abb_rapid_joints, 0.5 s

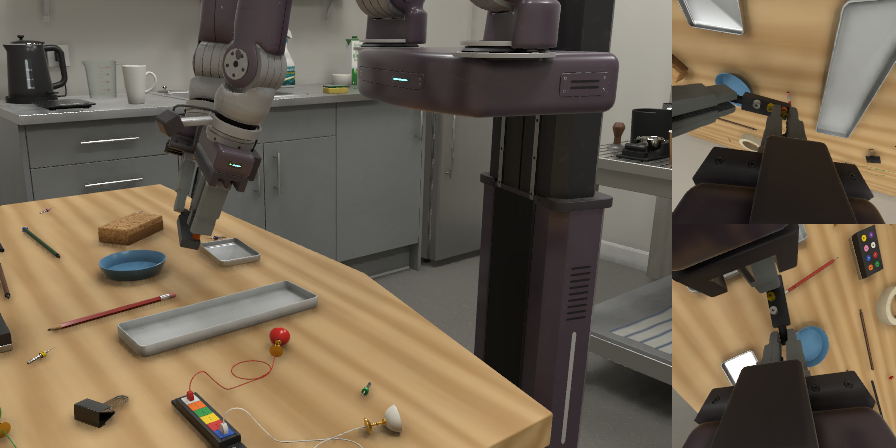R joints -17 40 32 100 -44 -21 -32, 452 -12 113, 30 35 -89, 95 1 32, 11. L joints -12 25 55 88 -39 -12 -121, 443 75 109, 32 -20 -93, -7 97 -24, 11. Torso joints 814. Base. Camera 545 968 355, -30 -91 -27, -95 31 0
T_ROB_R: MoveAbsJ [-17.1,40.2,31.7,99.6,-43.6,-20.6,-32.0], vmax, fine, tool0;
T_ROB_R: g_MoveTo 11.5;
T_ROB_L: MoveAbsJ [-12.4,24.9,55.0,88.4,-39.3,-11.8,-121.0], vmax, fine, tool0;
T_ROB_L: g_MoveTo 10.9;
Set_torso [814.1];
Set_base [0.0,0.0,0.0];

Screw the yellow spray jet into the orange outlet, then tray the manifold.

T_ROB_R: MoveAbsJ [-17.1,40.2,31.1,100.1,-43.6,-20.4,-31.9], vmax, fine, tool0;
T_ROB_R: g_MoveTo 6.5;
T_ROB_L: MoveAbsJ [-12.6,16.5,69.2,77.2,-63.1,-8.1,-157.1], vmax, fine, tool0;
T_ROB_L: g_MoveTo 17.9;
Set_torso [812.4];
